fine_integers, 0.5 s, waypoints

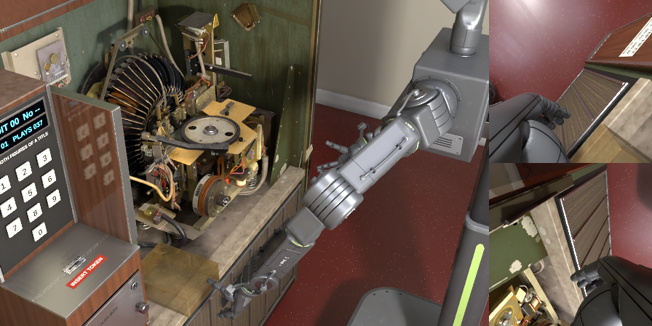R 423 -144 148, 75 62 22, 16 15 -98, 81, tips 13 -10 103, 18 89 104, 3 90 105, -11 90 102, -24 88 86. L 433 512 98, 93 -9 -36, 35 -10 93, 81, tips 13 10 103, 18 -89 104, 3 -89 105, -11 -90 102, -24 -88 86. Camera -134 1374 1221, 40 -72 -57, -87 -49 0
42252,-14405,14847,-12534,5999,-7242,8060,1259,-1038,10328,1774,8902,10426,334,8965,10527,-1052,8994,10216,-2364,8787,8574,43299,51243,9844,15825,13466,9874,8060,1266,1031,10331,1775,-8901,10426,332,-8950,10526,-1055,-9013,10209,-2365,-8786,8575

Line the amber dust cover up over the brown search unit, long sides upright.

44177,-13283,11570,-11975,6844,-8806,8060,1252,-1034,10329,1776,8898,10428,330,8961,10528,-1056,8989,10218,-2366,8784,8576,43861,50399,6406,15020,14997,9994,8060,1262,1028,10332,1776,-8898,10428,331,-8947,10526,-1057,-9014,10208,-2366,-8785,8576
